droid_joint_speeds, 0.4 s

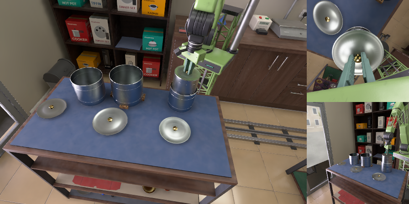R joints -15 20 135 0 25 33, 558 137 1132, 1 0 -100, -30 -95 0, 18. Torso joints 755. Base. Camera 1205 392 1610, -57 -39 -72, -62 78 6

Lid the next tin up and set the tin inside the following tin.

[0.00, 0.27, 0.13, 0.00, -0.40, 0.01, 1.00, 0.000, 0.000, 0.000, 0.000]
